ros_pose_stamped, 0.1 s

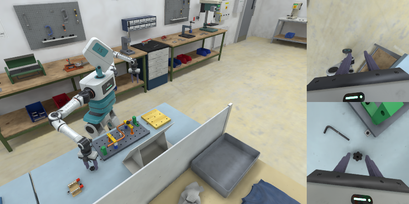R 318 -628 28, 0 0 -100, 99 14 0, 60. L 202 470 183, 0 0 -100, 98 17 0, 50. Base. Camera 1021 -1233 1147, -27 78 -56, 95 32 -2
right_pose: {position: {x: 0.3180, y: -0.6284, z: 0.0282}, orientation: {x: -0.654, y: -0.757, z: 0.001, w: 0.001}}
right_gripper: {position: 0.0605}
left_pose: {position: {x: 0.2015, y: 0.4698, z: 0.1829}, orientation: {x: 0.643, y: 0.766, z: 0.000, w: 0.001}}
left_gripper: {position: 0.0500}
base: {forward: 0.0000, left: 0.0000, turn_left: 0.000}

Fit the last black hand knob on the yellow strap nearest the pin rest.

right_pose: {position: {x: 0.3178, y: -0.6284, z: 0.0160}, orientation: {x: -0.653, y: -0.757, z: -0.001, w: 0.000}}
right_gripper: {position: 0.0205}
left_pose: {position: {x: 0.2015, y: 0.4699, z: 0.1830}, orientation: {x: 0.643, y: 0.766, z: 0.000, w: 0.001}}
